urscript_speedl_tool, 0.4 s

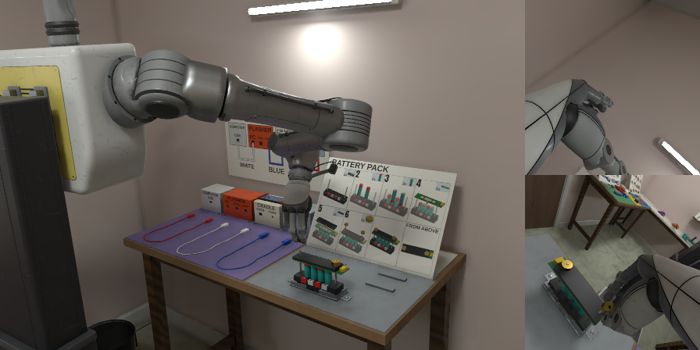R 76 523 1247, 0 100 0, -34 0 -94, 13, tips 16 36 134, 25 66 135, 6 65 135, -11 46 60. L -431 54 1621, 92 -17 36, 40 36 -84, 104, tips 9 10 133, 25 -112 135, 7 -113 135, -11 -113 131. Base. Camera 662, -2 27 96, 100 6 0

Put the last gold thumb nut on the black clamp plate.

speedl(in_tool([-0.003, 0.017, 0.027, 0.01, 0.00, -0.44]), a=5) # right
rq_move(254) # right
set_thumb([0.000, 0.000, 0.000]) # right
set_index([0.000, 0.000, 0.000]) # right
set_middle([0.000, 0.000, 0.000]) # right
set_ring([0.000, 0.000, 0.000]) # right
speedl(in_tool([0.000, 0.000, 0.000, 0.00, 0.00, 0.00]), a=5) # left
rq_move(0) # left
set_thumb([0.000, 0.000, 0.000]) # left
set_index([0.000, 0.000, 0.000]) # left
set_middle([0.000, 0.000, 0.000]) # left
set_ring([0.000, 0.000, 0.000]) # left
set_base([0.000, 0.000, 0.000])
